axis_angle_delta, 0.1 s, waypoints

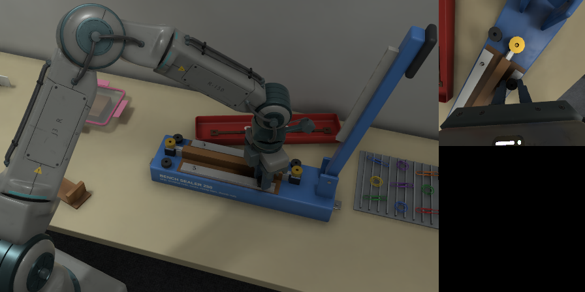R 511 -261 84, 0 0 -100, -63 -77 0, 23. Base. Camera -138 -466 951, 60 29 -75, 45 -89 2

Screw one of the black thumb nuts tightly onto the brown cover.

position: 0.0 0.1 0.1; rotation: 0.18 0.46 0.87 0.2; gripper: 3.4
base: 0.0 0.0 0.1
